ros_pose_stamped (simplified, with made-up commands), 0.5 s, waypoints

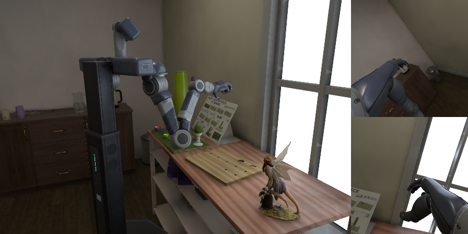R 497 -348 391, 73 7 -68, 62 -47 63, 62, tips 15 8 124, 23 85 126, 7 85 126, -10 40 66, -21 39 59. L 342 560 372, 38 29 -88, -69 -54 -48, 96, tips 15 28 113, 21 -122 114, 4 -123 115, -13 -122 112, -29 -119 90. Base. Camera -775 -1165 638, 70 67 -25, 69 -73 -2
right_pose: {position: {x: 0.4969, y: -0.3481, z: 0.3907}, orientation: {x: 0.780, y: 0.480, z: 0.360, w: 0.180}}
right_gripper: {position: 0.0620}
right_thumb: {thumb_x: 0.0154, thumb_y: 0.0083, thumb_z: 0.1245}
right_index: {index_x: 0.0234, index_y: 0.0854, index_z: 0.1258}
right_middle: {middle_x: 0.0067, middle_y: 0.0851, middle_z: 0.1255}
right_ring: {ring_x: -0.0101, ring_y: 0.0401, ring_z: 0.0657}
right_little: {little_x: -0.0211, little_y: 0.0388, little_z: 0.0594}
left_pose: {position: {x: 0.3421, y: 0.5600, z: 0.3717}, orientation: {x: -0.871, y: 0.427, z: -0.111, w: 0.218}}
left_gripper: {position: 0.0960}
left_thumb: {thumb_x: 0.0155, thumb_y: 0.0282, thumb_z: 0.1131}
left_index: {index_x: 0.0213, index_y: -0.1219, index_z: 0.1138}
left_middle: {middle_x: 0.0045, middle_y: -0.1227, middle_z: 0.1146}
left_ring: {ring_x: -0.0126, ring_y: -0.1225, ring_z: 0.1116}
left_little: {little_x: -0.0288, little_y: -0.1190, little_z: 0.0901}
base: {forward: 0.0000, left: 0.0000, turn_left: 0.000}

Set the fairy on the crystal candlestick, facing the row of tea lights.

right_pose: {position: {x: 0.4947, y: -0.3646, z: 0.3918}, orientation: {x: 0.780, y: 0.479, z: 0.360, w: 0.181}}
right_gripper: {position: 0.0625}
right_thumb: {thumb_x: 0.0155, thumb_y: 0.0083, thumb_z: 0.1245}
right_index: {index_x: 0.0234, index_y: 0.0861, index_z: 0.1258}
right_middle: {middle_x: 0.0069, middle_y: 0.0859, middle_z: 0.1255}
right_ring: {ring_x: -0.0101, ring_y: 0.0400, ring_z: 0.0652}
right_little: {little_x: -0.0207, little_y: 0.0389, little_z: 0.0594}
left_pose: {position: {x: 0.3423, y: 0.5601, z: 0.3718}, orientation: {x: -0.871, y: 0.426, z: -0.112, w: 0.218}}
left_index: {index_x: 0.0214, index_y: -0.1223, index_z: 0.1138}
left_middle: {middle_x: 0.0045, middle_y: -0.1228, middle_z: 0.1146}
left_ring: {ring_x: -0.0126, ring_y: -0.1226, ring_z: 0.1115}
left_little: {little_x: -0.0286, little_y: -0.1198, little_z: 0.0893}
base: {forward: 0.0000, left: 0.0002, turn_left: 0.000}
